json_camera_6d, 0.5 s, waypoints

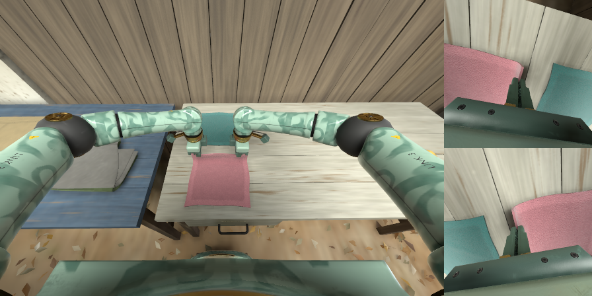R 75 25 657, -1 57 82, -1 82 -57, 3. L -104 24 659, 0 56 83, 2 -83 56, 3. Base. Head 0 52. Camera 1379, 0 -61 -79
{"right": {"position": [0.075, 0.025, 0.657], "rotation": [1.000, 0.008, 0.002, -0.005, 0.821, -0.571], "gripper": 0.003}, "left": {"position": [-0.104, 0.024, 0.659], "rotation": [-1.000, -0.013, 0.011, 0.017, -0.826, 0.564], "gripper": 0.003}, "base": [0.000, 0.000, 0.000], "head": [-0.001, 0.909]}

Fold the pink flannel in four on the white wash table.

{"right": {"position": [0.076, 0.025, 0.636], "rotation": [1.000, 0.008, 0.002, -0.005, 0.821, -0.571], "gripper": 0.001}, "left": {"position": [-0.104, 0.024, 0.638], "rotation": [-1.000, -0.013, 0.010, 0.017, -0.852, 0.523], "gripper": 0.001}, "base": [0.000, 0.000, 0.000], "head": [0.000, 0.909]}
